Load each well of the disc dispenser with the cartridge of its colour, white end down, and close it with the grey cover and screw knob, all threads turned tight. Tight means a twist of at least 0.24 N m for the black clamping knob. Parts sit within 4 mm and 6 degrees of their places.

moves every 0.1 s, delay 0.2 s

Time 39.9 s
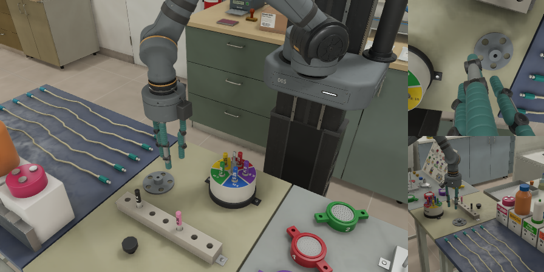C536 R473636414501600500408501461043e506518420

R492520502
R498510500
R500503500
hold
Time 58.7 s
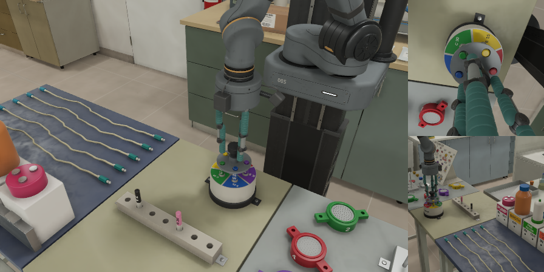C536 R518623408500600500443500582044e548500418

R500500500500445500500
R501500500500445500500
R500500500500445500500
R499500500500445500500
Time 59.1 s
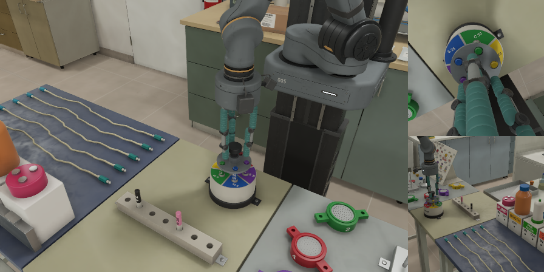C536 R518623408500600500403500523044e548500418

R500500500500445500500
R501500501500445500500
R500500501500445500500
R499500500499445500500
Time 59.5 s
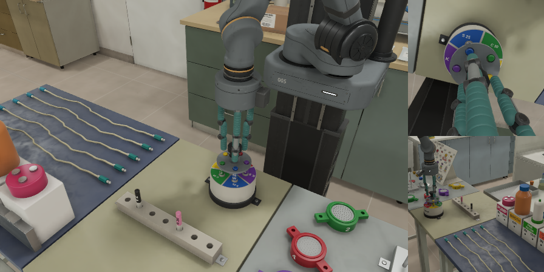C536 R518623408500600500418500443044e547499417

R500500500499449500500
R500500500500468500500
hold
R500500500500499500500
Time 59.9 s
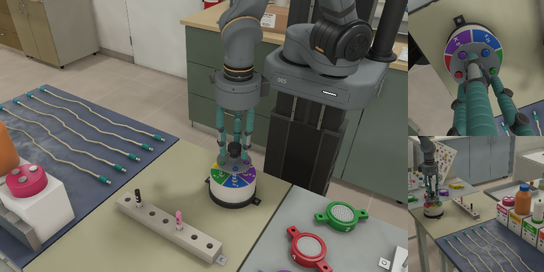C536 R518623408500600500485500401044e545498418

R500500500500500500480
hold
hold
hold
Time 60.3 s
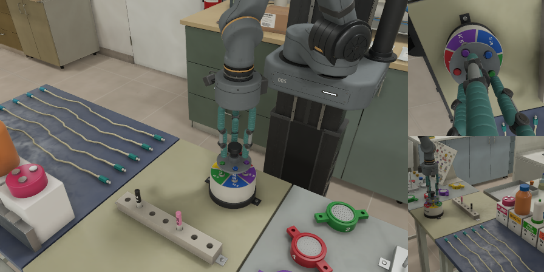C536 R518623408500600500495500400043e545498417

hold
hold
hold
hold
